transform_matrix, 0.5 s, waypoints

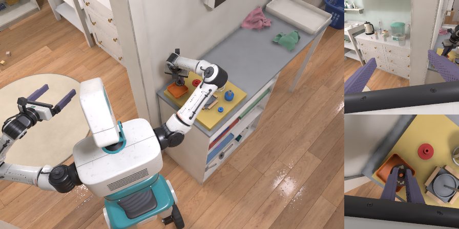R 454 -468 144, 24 -22 -94, -66 -75 1, 18. L 374 133 477, 70 -65 -29, -66 -75 9, 128. Base. Camera -515 -32 1413, 51 -20 -84, -41 -91 -4
right matrix: 0.713 -0.659 0.238 0.454 -0.620 -0.752 -0.224 -0.468 0.327 0.013 -0.945 0.144; gripper: 0.018
left matrix: 0.278 -0.658 0.699 0.374 -0.125 -0.747 -0.653 0.133 0.952 0.095 -0.290 0.477; gripper: 0.128
base: 0.000 0.000 0.000

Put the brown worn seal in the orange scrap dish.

right matrix: 0.729 -0.634 0.258 0.463 -0.600 -0.773 -0.206 -0.460 0.330 -0.005 -0.944 0.105; gripper: 0.000
left matrix: 0.278 -0.660 0.698 0.373 -0.125 -0.745 -0.655 0.133 0.953 0.095 -0.289 0.477
